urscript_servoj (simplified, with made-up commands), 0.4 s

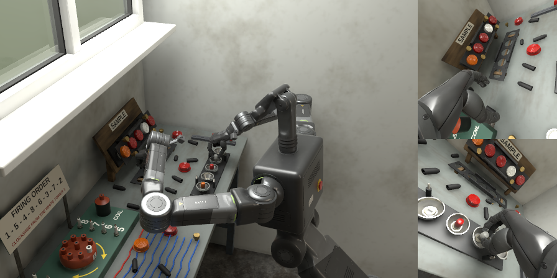R joints 96 75 -91 134 -126 62 -123, 443 -248 57, 6 2 -100, 98 19 6, 9, tips 15 34 123, 24 59 125, 5 57 125, -10 43 56, -22 42 51. L joints 102 44 -78 106 76 -71 33, 539 121 155, 0 0 -100, -87 50 0, 74, tips 15 -2 124, 24 -91 125, 6 -91 125, -10 -40 66, -21 -39 60. Torso joints 191. Base. Camera -294 1261 1132, 39 -77 -51, -88 -47 2
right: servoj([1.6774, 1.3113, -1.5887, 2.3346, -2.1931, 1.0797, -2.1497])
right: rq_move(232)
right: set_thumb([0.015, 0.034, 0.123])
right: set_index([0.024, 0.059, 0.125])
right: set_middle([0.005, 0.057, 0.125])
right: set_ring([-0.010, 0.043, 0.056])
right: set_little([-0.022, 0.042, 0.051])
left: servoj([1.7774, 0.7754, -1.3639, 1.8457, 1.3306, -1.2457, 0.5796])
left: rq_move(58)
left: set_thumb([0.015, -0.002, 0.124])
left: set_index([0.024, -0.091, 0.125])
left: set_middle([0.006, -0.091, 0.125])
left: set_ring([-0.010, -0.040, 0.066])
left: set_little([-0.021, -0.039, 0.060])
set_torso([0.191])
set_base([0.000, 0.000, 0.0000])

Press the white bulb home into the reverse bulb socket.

right: servoj([1.6613, 1.3257, -1.5904, 2.3133, -2.1600, 1.0163, -2.2497])
right: rq_move(255)
right: set_thumb([0.017, 0.055, 0.115])
right: set_index([0.021, 0.047, 0.121])
right: set_middle([0.005, 0.047, 0.120])
right: set_ring([-0.010, 0.044, 0.055])
right: set_little([-0.021, 0.041, 0.051])
left: servoj([1.7775, 0.7737, -1.3640, 1.8428, 1.3313, -1.2457, 0.5780])
left: rq_move(57)
left: set_index([0.024, -0.092, 0.125])
set_base([0.000, 0.000, -0.0002])
